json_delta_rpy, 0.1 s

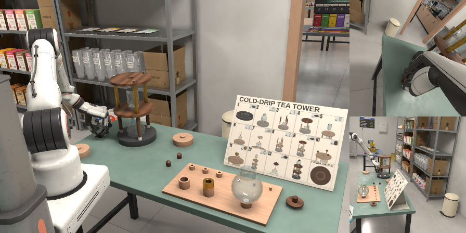R 697 198 25, 0 0 -100, 61 -79 0, 11, tips 22 49 176, 34 83 178, 9 80 178, -14 57 87, -30 57 78. Camera -640 -561 731, 89 24 -39, 23 -97 -5

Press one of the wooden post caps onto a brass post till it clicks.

{"arm": {"position": {"x": 0.0, "y": 0.1, "z": 4.9}, "grip": 0.00, "ring": {"ring_x": 0.1, "ring_y": 0.5, "ring_z": -1.4}, "little": {"little_x": -0.4, "little_y": 0.5, "little_z": -1.2}}}
